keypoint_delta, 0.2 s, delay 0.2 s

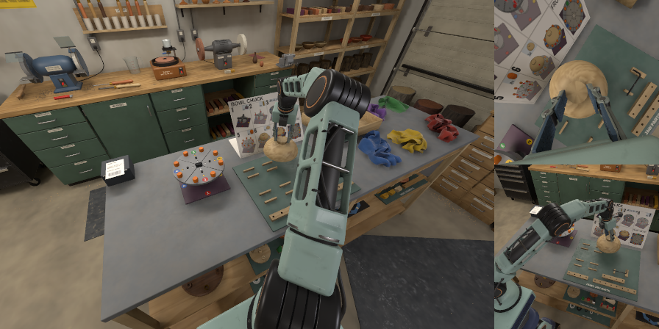R 166 544 770, 8 96 26, 96 0 -29, 48. Base. Camera 716, 0 68 73, 100 0 0

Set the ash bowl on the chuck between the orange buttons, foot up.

R394468464509500496487500502 B500500500
